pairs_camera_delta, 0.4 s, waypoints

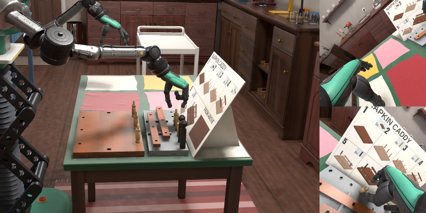R 63 -8 1591, -3 94 34, 99 -1 12, 20, tips 15 23 124, 15 71 126, 6 43 74, -10 41 66, -22 39 60. L -212 -281 1958, -2 94 34, -99 2 -12, 96, tips 15 12 123, 21 -106 124, 4 -106 125, -13 -107 122, -28 -104 102. Base. Camera 1406, 3 -94 -34

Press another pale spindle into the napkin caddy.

R: position x=-2 y=+43 z=+17 rotation rx=-0.1 ry=+0.4 rz=+0.0 grip=+1 thumb thumb_x=+0 thumb_y=+0 thumb_z=+0 index index_x=+0 index_y=-1 index_z=+0 middle middle_x=+0 middle_y=+0 middle_z=+0 little little_x=+0 little_y=+0 little_z=+0 | L: position x=+0 y=+0 z=+0 rotation rx=-0.1 ry=+0.0 rz=+0.0 | base forward=+0 left=+0 turn_left=+0.0
